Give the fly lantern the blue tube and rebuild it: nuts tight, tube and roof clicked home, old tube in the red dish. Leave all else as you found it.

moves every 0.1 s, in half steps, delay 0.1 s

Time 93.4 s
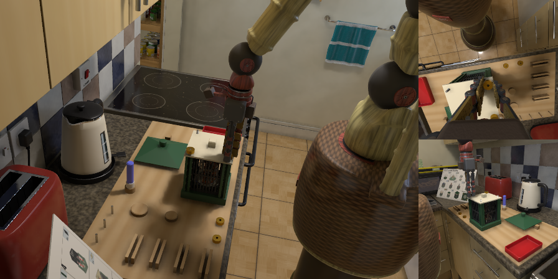C534 R533660476500600500478500402022e595505479

hold
R504494502
hold
hold
hold
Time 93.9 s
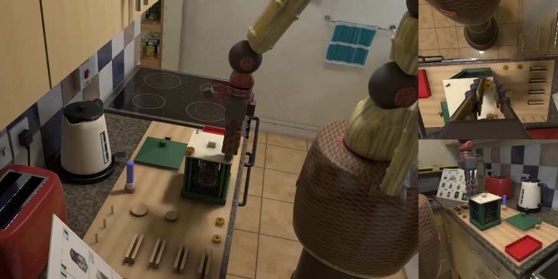C534 R534659476500600500483500401022e596505479

R503484500500514500500
R502468499500534500500
R498456488500560500500
R494456474500582500500
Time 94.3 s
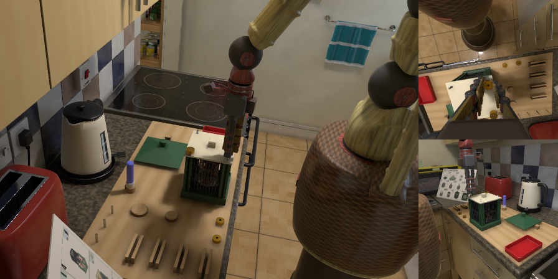C534 R533655476500600500467500406022e598504479

R485468450500594500500
R475488432498600501500
R473508429497602500500
R476520439497604500500
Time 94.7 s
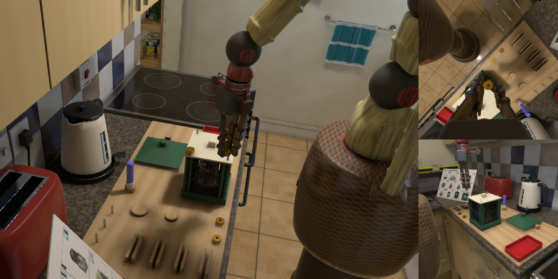C534 R529651465500600501415501448022e599502476

R481538458498604501500
R487552475497604503500
R493568488497602503500
R495578497498602501500
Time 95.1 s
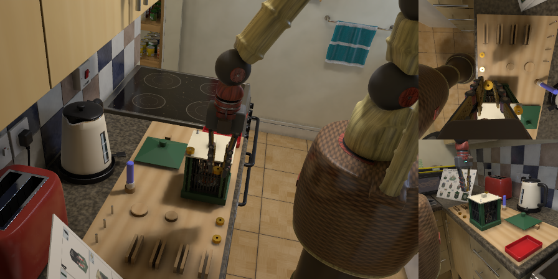C534 R525660456500600501402500519022e590507471

R496584501498604501500
R494586502498604501500
R494586502498604501500
R494584502498602501500
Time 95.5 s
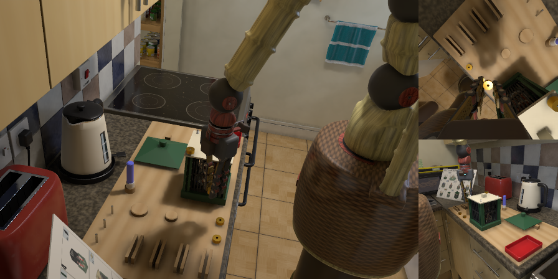C534 R523678456501600500440500580022e577517468

R497578503500596503500
R497570503500586503500
R500556503498564501500
R500542503498542501500
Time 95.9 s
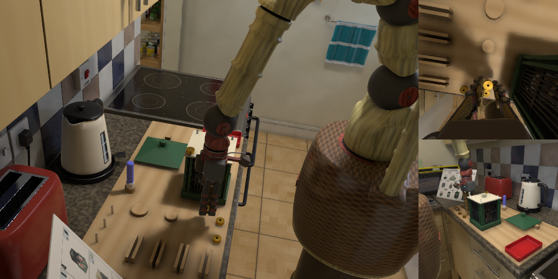C534 R522695456500600500502500600022e566528466

R501532502498522501500
R504528502
R504516502500502500500
hold
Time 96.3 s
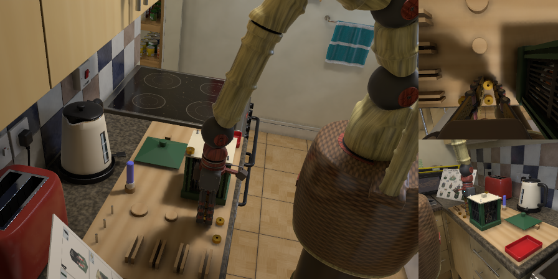C534 R522702456500600500516500599022e561535465

hold
R501498502501500502518
hold
hold
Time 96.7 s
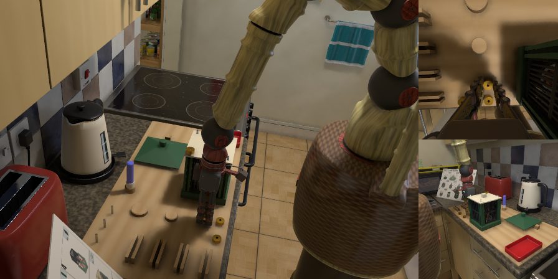C534 R521702456500600501516499599022e560535465

hold
hold
hold
hold
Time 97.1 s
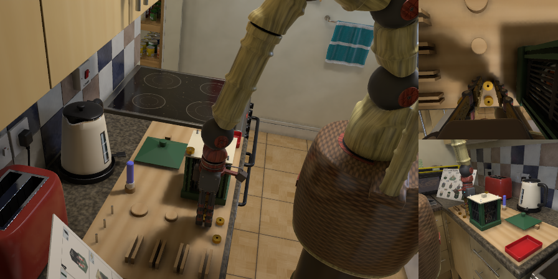C534 R521702456500600501516499599034e560535465

hold
hold
hold
R503482500500514500500
R501464502497532500500
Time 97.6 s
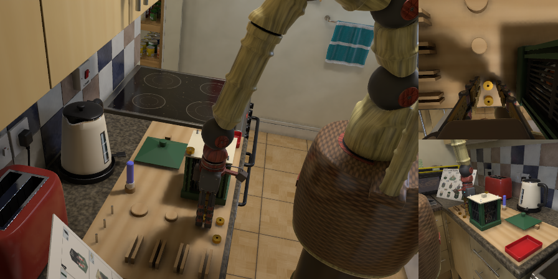C534 R521702456500600501516499599040e560535465

R501440502498558501500
R500424503500578500500
R493410504500592500500
R485402504499598498500
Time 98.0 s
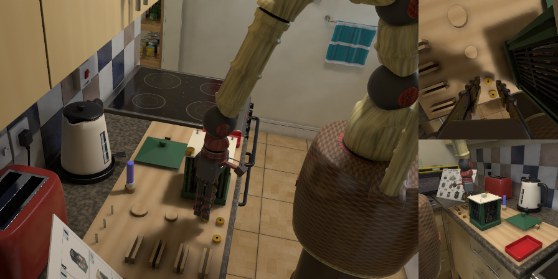C534 R521692456499600500551500586040e566527466

R481400505499602498500
R481402505499604498500
R482402507499604498500
R481404508499604498500
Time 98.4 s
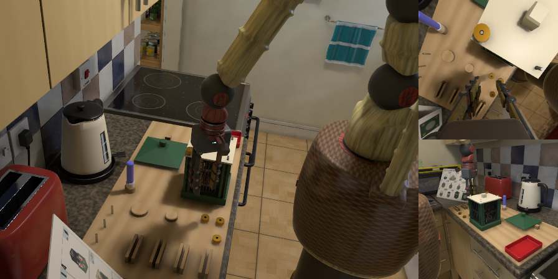C534 R517672457500600500595500530040e577516469

R480414517500602500500
R482432528500602500500
R481456549499604498500
R480478566499602498500
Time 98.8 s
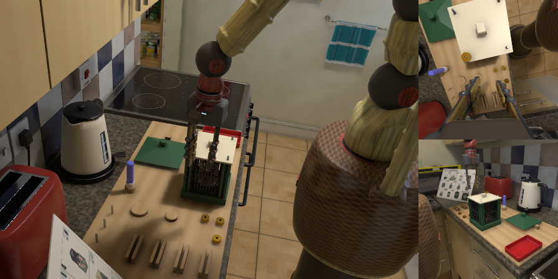C534 R513655460500600500591500458040e585509473

R480498579500596500500
R481506578500588500500
R488508561500568500500
R493504542501546502500
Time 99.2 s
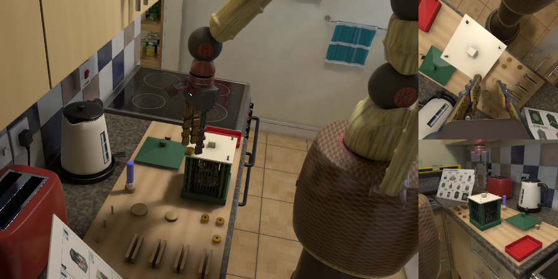C534 R508653475500600499542499409040e582509479

R498500520501522502500
R502498506
R503498500503500500500
hold
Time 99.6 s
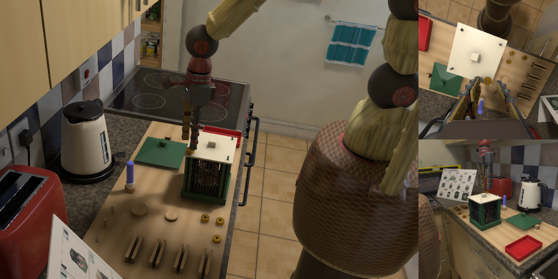C534 R506654481500600499522499402040e581510481

hold
hold
R504496502
hold
hold
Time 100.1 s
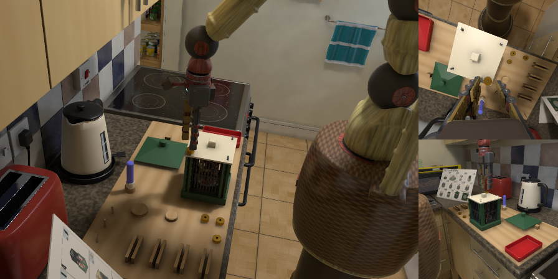C534 R506654481500600500522500402040e581510481

hold
R501510502
R501522502
R503530503
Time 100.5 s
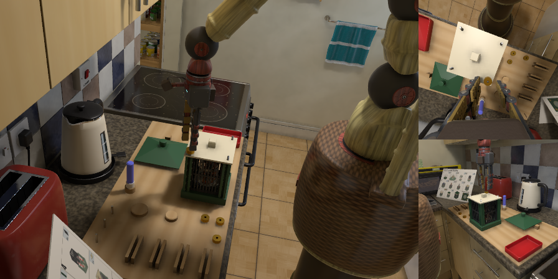C534 R506656481500600500522500402040e581510481

R503526503
R504516502
hold
hold
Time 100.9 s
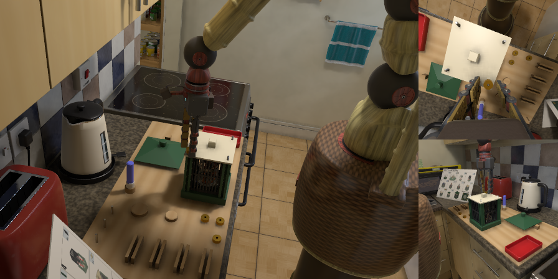C534 R506661481500600500522500402040e577513481

R503494500498500501472
R503496500
hold
hold
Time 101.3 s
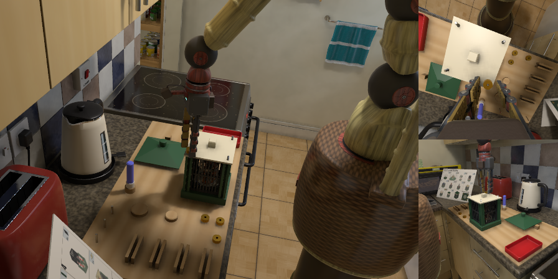C534 R506661481500600500522500402040e577513481

hold
hold
hold
hold
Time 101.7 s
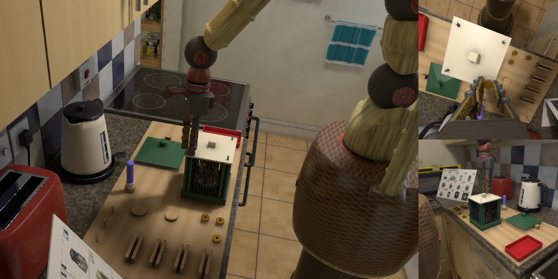C534 R506661481500600500522500402023e577513481

hold
hold
hold
hold
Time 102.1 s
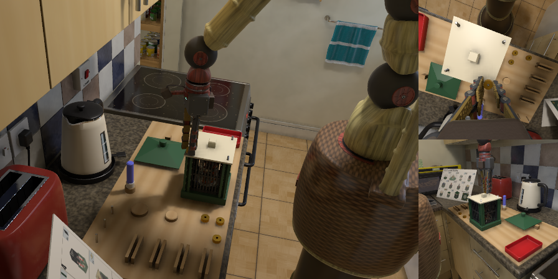C534 R506661481500600500522500402022e577513481

R503496500500456500500
R503496500500408500500
R503496500503386500500
R504496502503384500500
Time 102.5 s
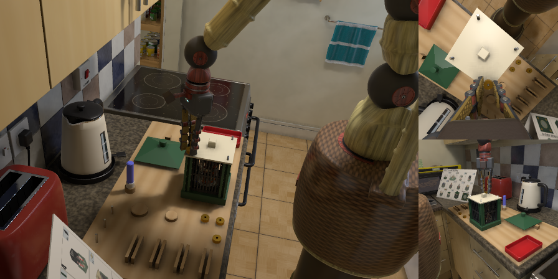C534 R506661481500600500559500420022e577513481

R504496502501384502500
R504496502500384500500
R504496502501386502500
R504496502501386502500
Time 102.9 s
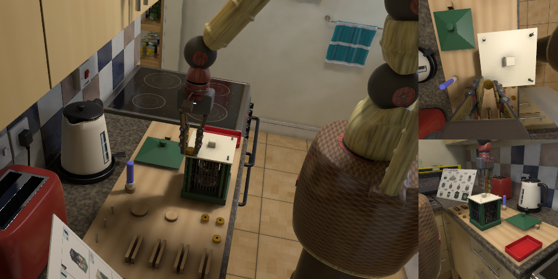C534 R506661481500600500599500490022e577513481

R503496500501384502500
R503496500501384502500
R503496500501384502500
R503496500501384502500
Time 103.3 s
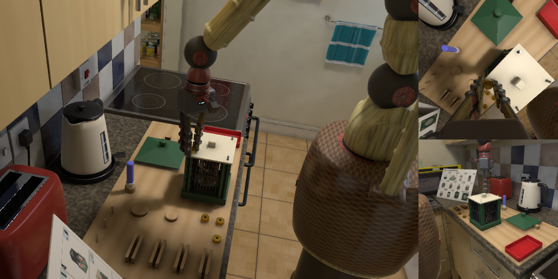C534 R506661481500600500575500566022e577513481

R503496500501384502500
R501496502501384502500
R501496502501384502500
R501496502501386502500
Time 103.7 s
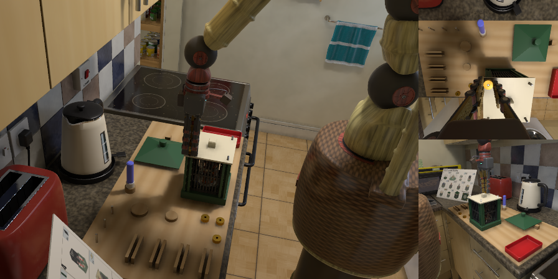C534 R506661481500600500501500600022e577513481

R503496500501386502500
R503496500501384502500
R503496500501384502500
R503496500501384502500
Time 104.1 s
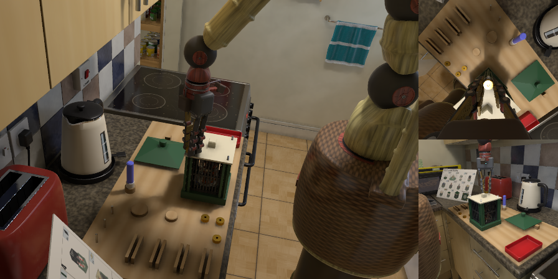C534 R506661481501600499427501568022e577513481

R503496500501384502500
R503496500501384502500
R503496500503384503500
R503496500501384504500
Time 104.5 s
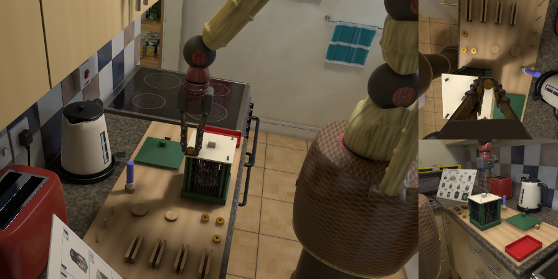C534 R506661481501600500400501492022e577513481

R503496500500386503500
R503496500501386502500
R503496500501384502500
R503496500500392500510
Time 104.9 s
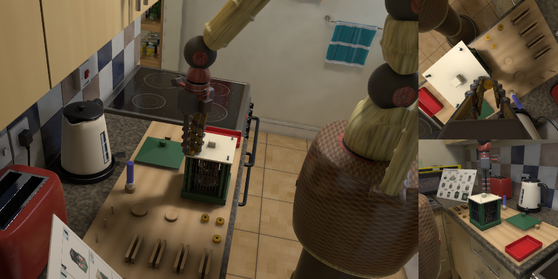C534 R506661481500600500439500421022e577513481

R503496500500428500508
R503496500498468501500
hold
R503496500500506500500
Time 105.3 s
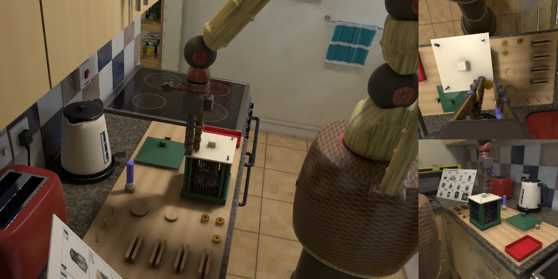C534 R506661481500600500478500402023e577513481

R504496502500546500500
R504498502500588500500
R504498502498612501500
R504496502498616501500
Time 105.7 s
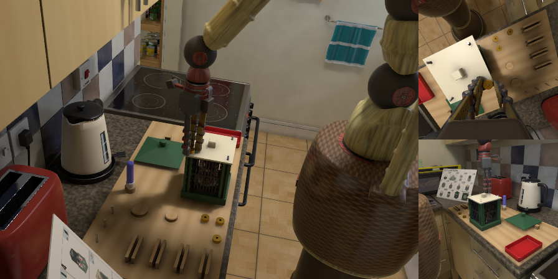C534 R506661481500600500440500420030e577513481

R504496502500616500500
R503496500500616500500
R503496500500616500500
R503496500497616500500
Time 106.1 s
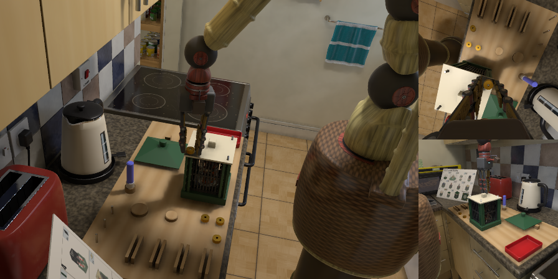C534 R506661481500600500400500491030e577513481

R504496502497616500500
R503498503500616500500
R503498503500616500500
R503496500498616501500
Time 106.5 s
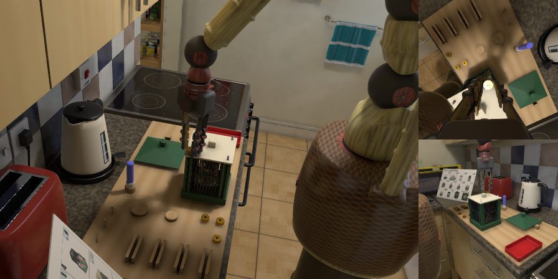C534 R506661481500600500426500567030e577513481

R503496500498616501500
R503496500499616498500
R503496500499616498500
R503496500498616501500
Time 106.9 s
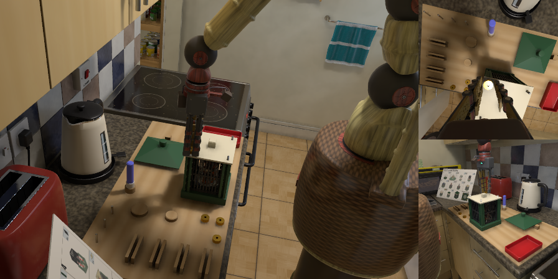C534 R506660481500600500501500600030e577513481

R504498502498616501500
R504496502499616498500
R504496502499616498500
R503496500500616500500
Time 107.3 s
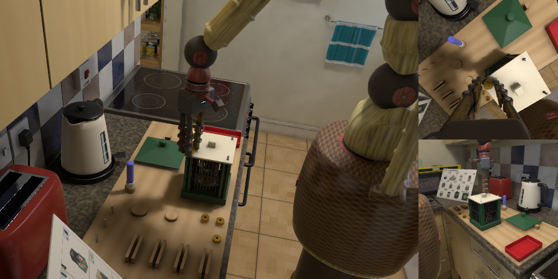C534 R506660481500600500575500567030e577513481

R503498500498616501500
R503496500498616501500
R504496502500616500500
R504496502500614500500
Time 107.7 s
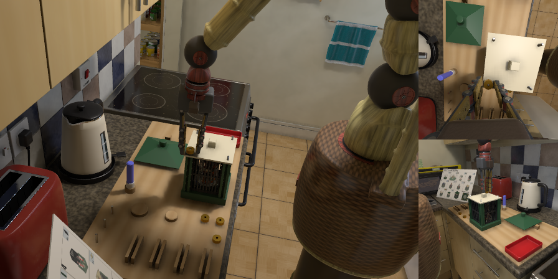C534 R506661481500600500599500489030e577513481

R503498500498614501500
R503498500498616501500
R504496502499616498500
R504496502499608498482
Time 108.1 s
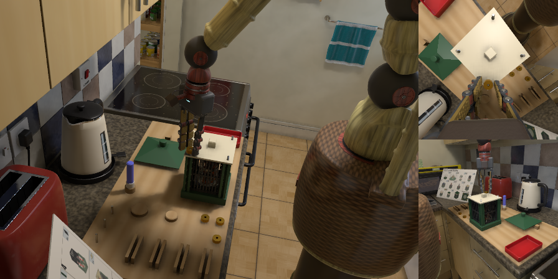C534 R506661481500600500559500419030e577513481

R503496500500570500500
hold
hold
R504496502498500501500
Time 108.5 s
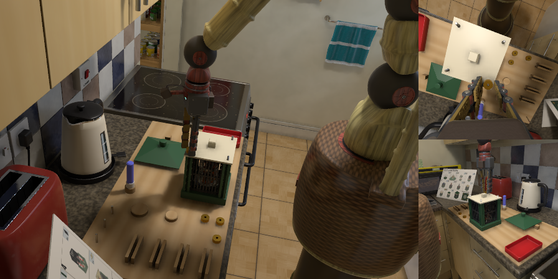C534 R506661481500600500522500402030e577513481

hold
hold
hold
hold
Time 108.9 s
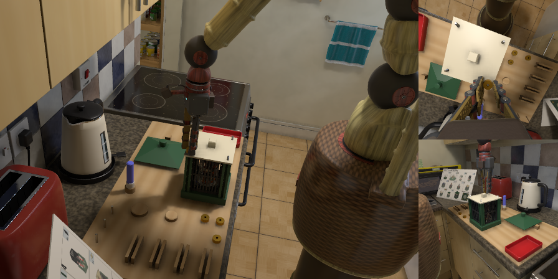C534 R506661481500600499522499402022e578513481

hold
hold
hold
R503496503503454500500
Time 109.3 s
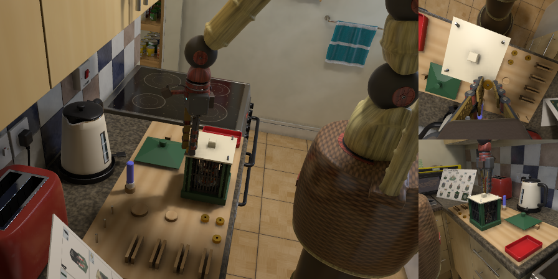C534 R506661481500600499522499402022e578513481

R503496503503408500500
R503496503501386502500
R501496502501384502500
R501496502501384502500
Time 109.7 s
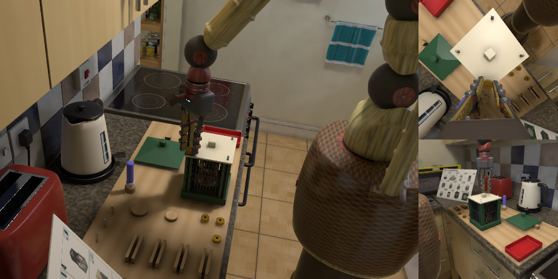C534 R506661481500600499574499433022e577513481

R501496502501384502500
R501496502503384503500
R501496502503384503500
R501496502501384502500
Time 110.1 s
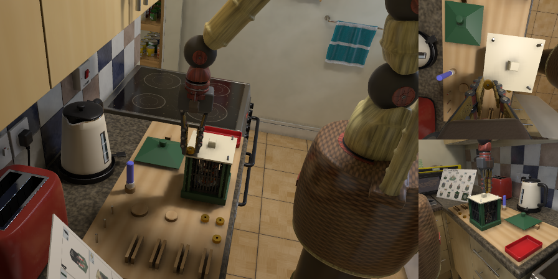C534 R506660481501600500599499510022e577513481

R501496502501384502500
R503496500501384502500
R503496500501384502500
R503496500500386500500
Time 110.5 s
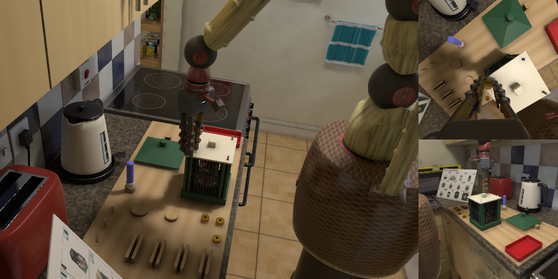C534 R506660481500600500559500581022e577513481

R503496500500386500500
R503496500501384502500
R503496500501384502500
R503496500501384502500
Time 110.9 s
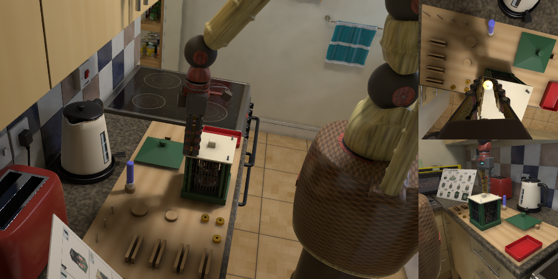C534 R506660481500600500480500598022e577513481

R503496500500384500500
R504496499501384502500
R504496499501384502500
R504496499501386502500
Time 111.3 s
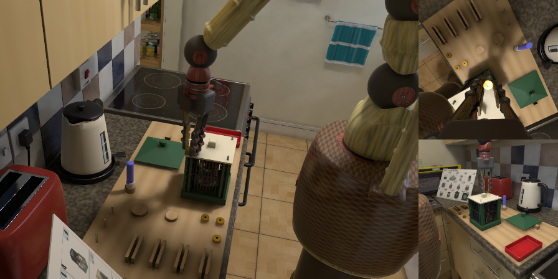C534 R506660481500600500414500551022e577513481

R504496499501386502500
R506496501501384502500
R504496502501384502500
R504496502501384502500
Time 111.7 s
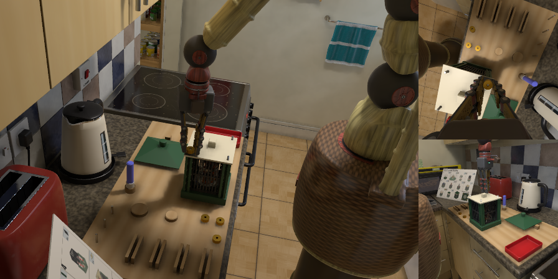C534 R506660481501600500404500471022e577513481

R504496502501384502500
R504496502501384502500
R504496502501392502510
R504496502501428502508
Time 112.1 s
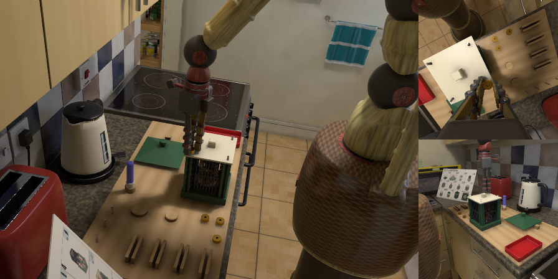C534 R506660481500600500456500410022e577513481

R504496502501468502500
hold
R504496502500506500500
R503496503500546500500
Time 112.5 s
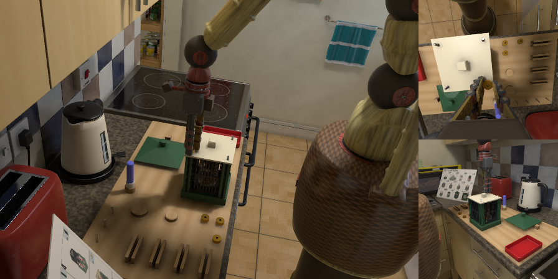C534 R506660481500600500478500402022e578513481

R504496502500588500500
R504496502498612501500
R504498502498616501500
R501498502500616500500
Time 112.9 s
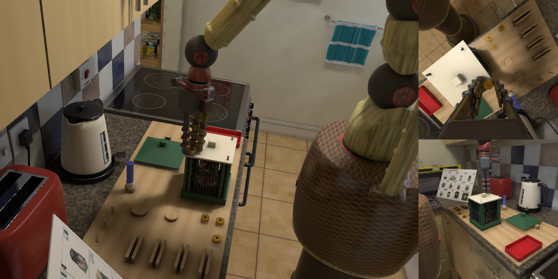C534 R506660481500600500425500434030e578513481

R501496502499616498500
R502496499499616498500
R503496500500616500500
R504496502500616500500
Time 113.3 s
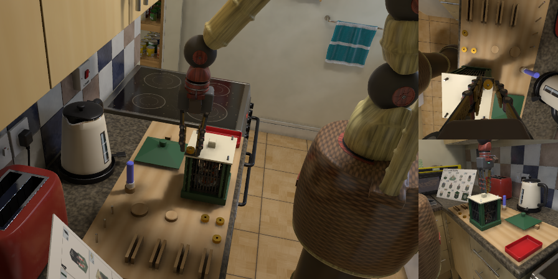C534 R506660481500600500401501511030e577513481

R504496502498616501500
R504498502498616501500
R503498500498616501500
R503496500499616498500
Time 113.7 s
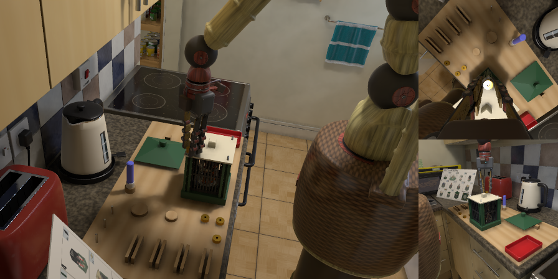C534 R506660481500600500441500581030e578513481

R503496500499616498500
R503496500500616500500
R504498502498616501500
R504496502498616501500
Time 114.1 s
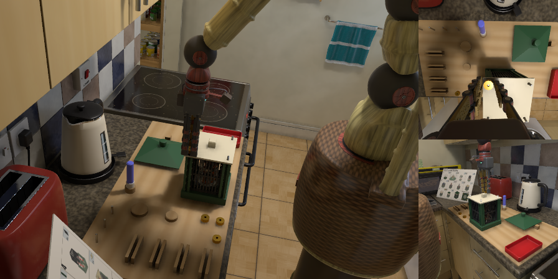C534 R506660481500600500521500598030e577513481

R504496502497616500500
R503496500499616498500
R503496500500616500500
R503496500500616500500
